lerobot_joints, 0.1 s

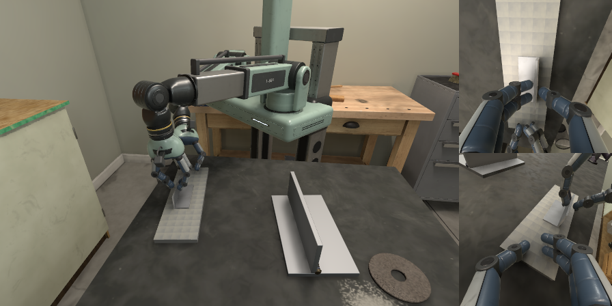R joints -27 80 20 48 -48 4, 501 211 981, 27 76 -60, 96 -13 26, 17, tips 0 -17 145, 12 17 146, -12 17 147. L joints 12 95 164 -2 -100 130, 595 298 1009, -9 2 -100, 79 -60 -9, 9, tips 0 14 145, 12 -12 146, -12 -12 146. Torso joints 690. Camera 793 826 1405, -51 -71 -49, -80 59 -2
{"right_j1.pos": -26.9, "right_j2.pos": 80.4, "right_j3.pos": 19.8, "right_j4.pos": 48.4, "right_j5.pos": -47.7, "right_j6.pos": 4.1, "right_grip.pos": 14, "right_thumb_x.pos": 0.0, "right_thumb_y.pos": -17.3, "right_thumb_z.pos": 145.0, "right_index_x.pos": 11.5, "right_index_y.pos": 16.6, "right_index_z.pos": 146.3, "right_middle_x.pos": -11.5, "right_middle_y.pos": 17.3, "right_middle_z.pos": 146.8, "left_j1.pos": 12.2, "left_j2.pos": 95.1, "left_j3.pos": 164.4, "left_j4.pos": -2.4, "left_j5.pos": -100.1, "left_j6.pos": 130.4, "left_grip.pos": 7, "left_thumb_x.pos": 0.0, "left_thumb_y.pos": 13.7, "left_thumb_z.pos": 145.2, "left_index_x.pos": 11.5, "left_index_y.pos": -12.2, "left_index_z.pos": 146.5, "left_middle_x.pos": -11.5, "left_middle_y.pos": -12.1, "left_middle_z.pos": 146.3, "t1.pos": 690.4}

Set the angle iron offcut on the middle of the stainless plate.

{"right_j1.pos": -27.2, "right_j2.pos": 80.6, "right_j3.pos": 20.1, "right_j4.pos": 47.1, "right_j5.pos": -47.7, "right_j6.pos": 4.5, "right_grip.pos": 20, "right_thumb_x.pos": 0.0, "right_thumb_y.pos": -25.3, "right_thumb_z.pos": 148.0, "right_index_x.pos": 11.5, "right_index_y.pos": 16.9, "right_index_z.pos": 146.4, "right_middle_x.pos": -11.5, "right_middle_y.pos": 16.9, "right_middle_z.pos": 146.4, "left_j1.pos": 11.9, "left_j2.pos": 100.5, "left_j3.pos": 177.4, "left_j4.pos": -2.5, "left_j5.pos": -105.5, "left_j6.pos": 130.4, "left_grip.pos": 42, "left_thumb_x.pos": 0.0, "left_thumb_y.pos": 38.7, "left_thumb_z.pos": 146.2, "left_index_x.pos": 11.5, "left_index_y.pos": -37.2, "left_index_z.pos": 147.5, "left_middle_x.pos": -11.5, "left_middle_y.pos": -37.1, "left_middle_z.pos": 147.3, "t1.pos": 689.8}
